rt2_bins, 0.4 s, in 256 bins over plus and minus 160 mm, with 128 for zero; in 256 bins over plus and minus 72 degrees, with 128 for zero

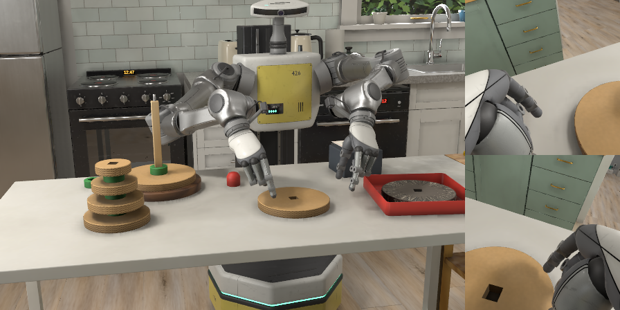R 804 -309 836, 7 36 -93, 98 -18 0, 53, tips 11 4 134, 16 98 135, 7 47 80, -11 43 71. L 829 -118 840, -4 -36 -93, -100 8 1, 53, tips 11 -3 134, 16 -98 136, 7 -47 81, -11 -43 71. Base. Camera 1969 -726 1240, -93 26 -25, 28 96 -2

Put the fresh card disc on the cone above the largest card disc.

0 124 106 127 129 128 129 126 128 128 128 128 128 128 128 128 128 128 128 128 122 108 122 127 129 130 124 128 128 128 128 128 128 128 128 128 128 128 128 128 128 128
